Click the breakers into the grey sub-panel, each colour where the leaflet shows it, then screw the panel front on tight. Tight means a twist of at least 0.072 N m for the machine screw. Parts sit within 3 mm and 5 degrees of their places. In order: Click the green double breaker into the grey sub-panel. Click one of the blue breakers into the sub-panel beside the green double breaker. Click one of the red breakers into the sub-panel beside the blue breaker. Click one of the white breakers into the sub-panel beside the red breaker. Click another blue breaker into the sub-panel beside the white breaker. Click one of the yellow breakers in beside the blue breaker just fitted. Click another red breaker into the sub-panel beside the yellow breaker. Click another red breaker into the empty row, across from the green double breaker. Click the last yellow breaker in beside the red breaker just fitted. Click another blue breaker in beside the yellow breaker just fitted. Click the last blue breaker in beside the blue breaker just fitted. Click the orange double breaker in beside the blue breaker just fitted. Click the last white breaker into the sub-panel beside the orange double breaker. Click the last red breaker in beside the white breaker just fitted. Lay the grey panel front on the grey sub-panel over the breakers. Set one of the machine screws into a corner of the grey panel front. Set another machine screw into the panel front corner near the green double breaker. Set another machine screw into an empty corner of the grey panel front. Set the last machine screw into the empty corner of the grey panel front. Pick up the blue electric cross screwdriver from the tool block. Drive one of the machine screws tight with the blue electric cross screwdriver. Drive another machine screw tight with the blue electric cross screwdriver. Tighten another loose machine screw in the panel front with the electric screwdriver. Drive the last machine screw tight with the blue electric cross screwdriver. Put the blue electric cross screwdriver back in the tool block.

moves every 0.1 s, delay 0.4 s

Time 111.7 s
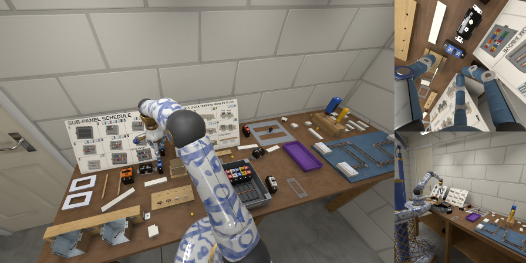C542 R448649381500600500476500597040t500440647i510506647m490506647e493560318

hold
hold
R501510501
R501522501
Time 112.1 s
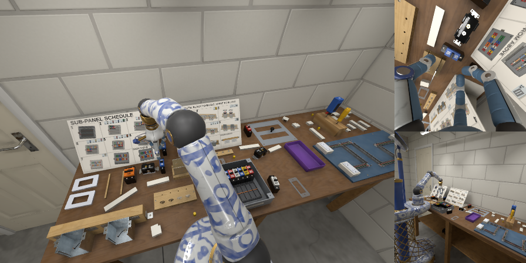C542 R448649381500600499476500597040t500440647i510506647m490506647e493560318

R501530501
R502533500
R502531500
R501527500
R500520500
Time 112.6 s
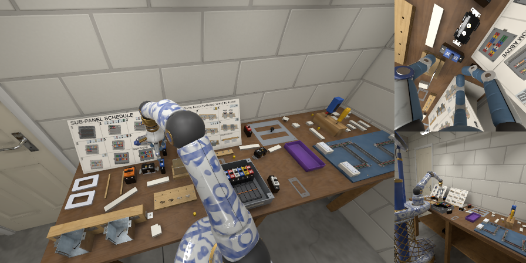C542 R449655381500600499476501597040t500440647i510506647m490506647e492563320

R500513500
hold
R500502500
hold
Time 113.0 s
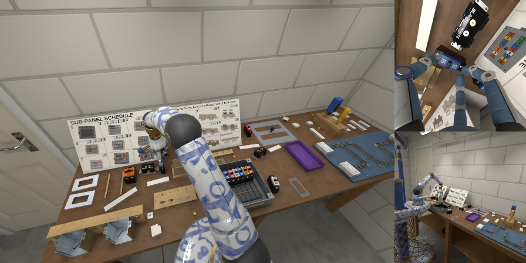C542 R449668382500600499476501597040t500440647i510506647m490506647e490567323

Ri501499500
Rt500513500i493495498m507495498
Rt500526501i488492495m512492495
Rt500525500i487492494m513492494
R500500500t500526498m513492493
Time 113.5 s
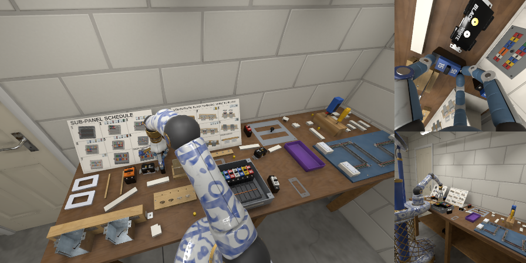C542 R449670382500600500476500597039t500440647i510506646m490506646e490567324

Rt500530495i488491491m515489490
Ri487488490m515487488
Ri487486489m514485488
Ri487483488m512482488
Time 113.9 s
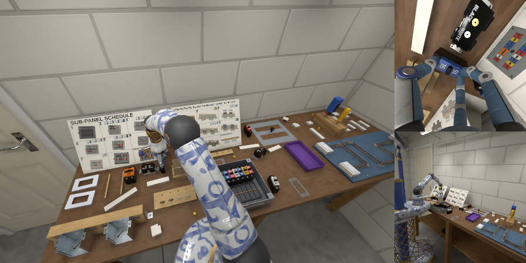C542 R449670382500600499476501597028t500450648i506505647m494505647e490567324

Ri488481488m511480488
hold
hold
R501491500
R502480500
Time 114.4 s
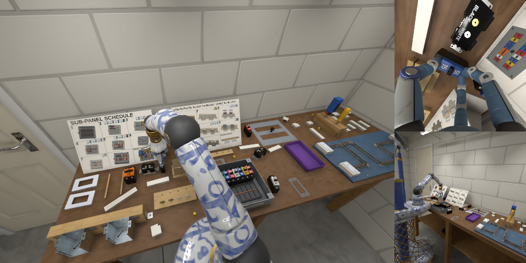C542 R449670382500600499476501597027t500452649i506506647m494506647e490568324

R506465498
R510455495
R518454491
R525458488
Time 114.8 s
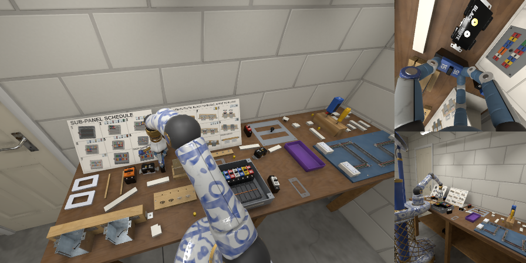C542 R450664381500600499476501597027t500452649i506505646m494505646e491565322

R533466484
R540475481
R545484480
R548491480
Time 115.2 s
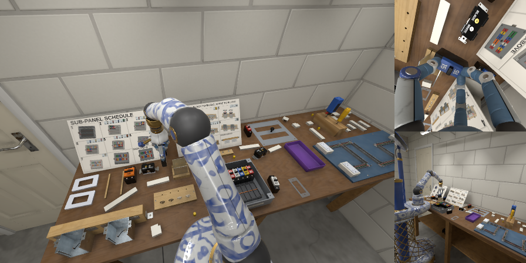C542 R457648378499600500476500597027t500452649i506505646m494505646e498554315

R549497479
R550501478
R550503477
R550505477
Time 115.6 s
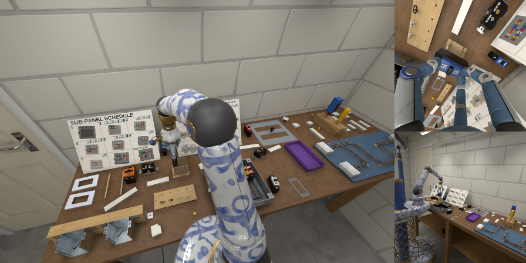C542 R475640370499600500476499597027t500452649i506505646m494505646e509543304

R549505477
R548505477499500499500
R547505478
R547504479
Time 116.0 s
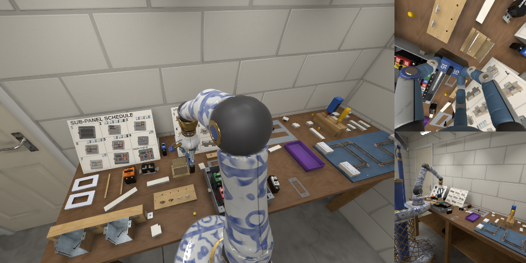C542 R496641360499600500476500597027t500452649i506505646m494505646e519537294

R548503478
R549503477499500499500
R547503478
R544503481
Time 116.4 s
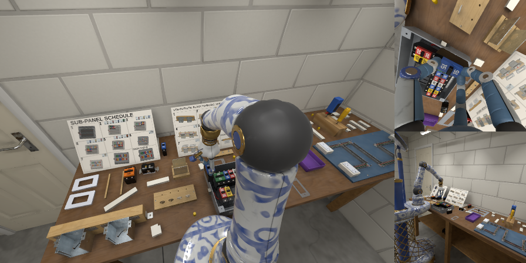C542 R516644351499600500476500597027t500452649i506505646m494505646e526534285

R535502485
R525501490
R513501495
R505500498499500499500
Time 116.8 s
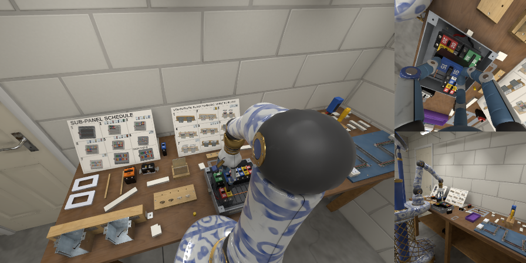C542 R536645342499600500476500597027t500452649i506505646m494505646e530533278

hold
hold
R497510500499500500500
R495522500
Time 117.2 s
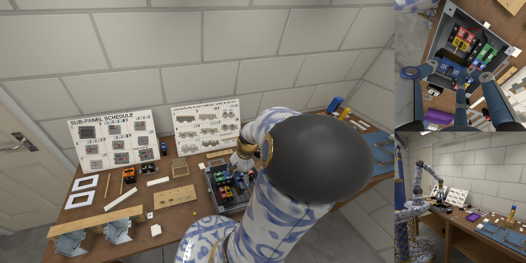C542 R543646339500600499476501597027t500452649i506505646m494505646e531533276

R495531501499499500500
R496533501498499500500
R496529501
R495522501
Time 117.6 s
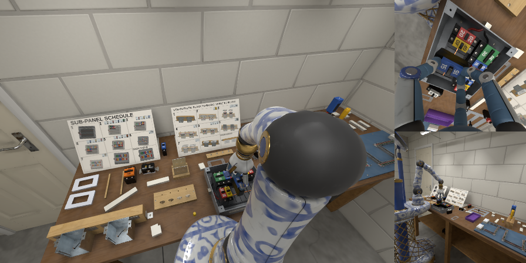C542 R542650339500600498476502597027t500452649i506505646m494505646e530533280

R496515500
R498511499
R500509499
R500507499
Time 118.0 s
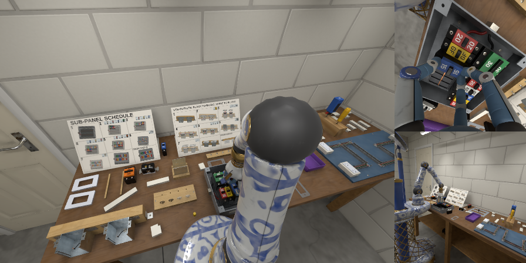C542 R540663339500600496475504597027t500452649i506505646m494505646e529536292

R500505499i497497498m502497498
R500504500i496495496m503495496
R499502502i494492494m505492494
R499499505i492487492m507487492
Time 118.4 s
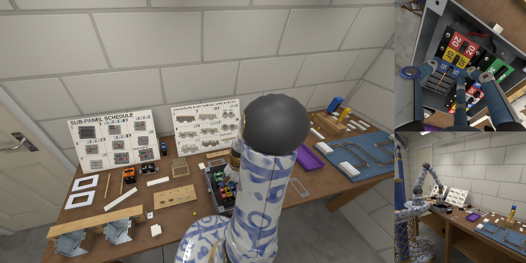C542 R540666339500600496475504597027t500451649i506505646m494505646e529537296

Ri490482490m509482490
Ri490480489m509480489
R499498504i491479489m508479490
hold
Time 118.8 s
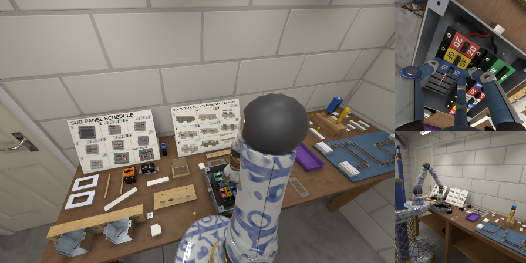C542 R540666339500600495475505597028t500453649i506507645m494507645e529537296

Rt500506500i504503500m496503500
Rt500473496i507506500m493506500
Rt500471494i507507499m493507499
Rt500471494i507506500m493506500
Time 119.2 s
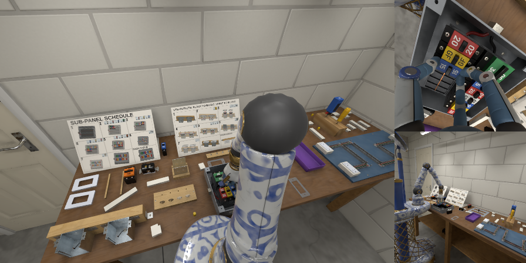C542 R540666340500600496475504597027t500449649i506503645m494503645e529537296

R500500500t500497498i501500501m499500501
Rt500513502i498497502m502497502
Rt500518503
Rt500513502m503497501
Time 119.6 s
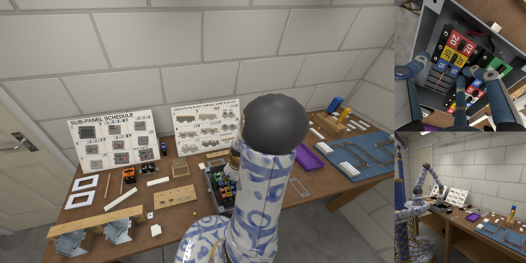C542 R539666340500600496475504597057t500422644i512509644m487509644e529537296

hold
Rt500503500i499499500
hold
hold
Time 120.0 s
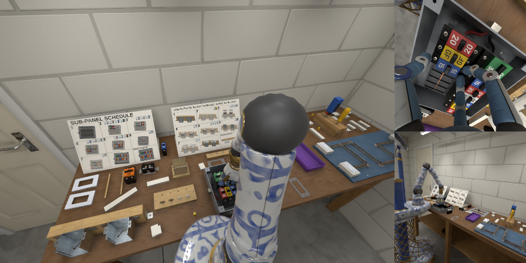C542 R539666340500600496475504597043t500437647i511507646m489507646e529537296

R497490502500499500500
R492480505500497500500
R485479510501491500500
R480484514501485500500
R478490516500482500500
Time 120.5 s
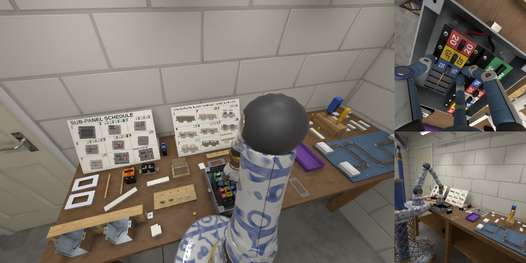C542 R539665340500600496475504597040t500440647i510506646m490506647e529537294

R479493515500481500500
R479494514500481500500
R478495514500482500500
R479497513500482500500
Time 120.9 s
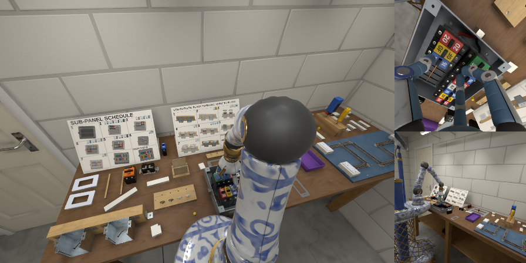C542 R531657346501600497457503590040t500440647i510506646m490506647e527536291

R480499512500481500500
R481499512500481500500
R482498512500481500500
R483498512500481500500
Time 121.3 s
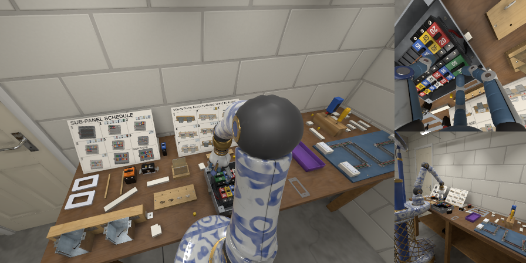C542 R523655351502600497434504575040t500440647i510506646m490506647e525537294

R483498512500482500500
R484499511500482500500
R484500510500481500500
R484500510500481500500
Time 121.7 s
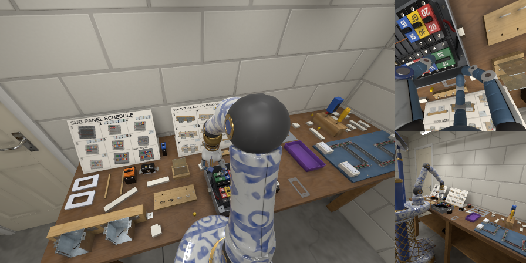C542 R515655357504600498415504553040t500440647i510506646m490506647e523538298

R483499511500481500500
R484499510500482500500
R485499510500482500500
R485499510500481500500
